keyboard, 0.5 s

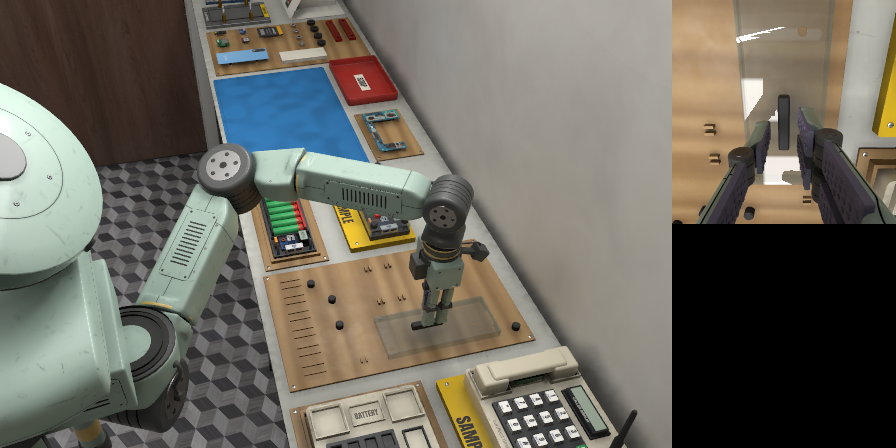R 172 893 774, -1 100 0, 24 0 -97, 24. Base. Camera 1783, 0 67 75, 100 0 0

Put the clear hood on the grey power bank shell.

> a1 f12 s1
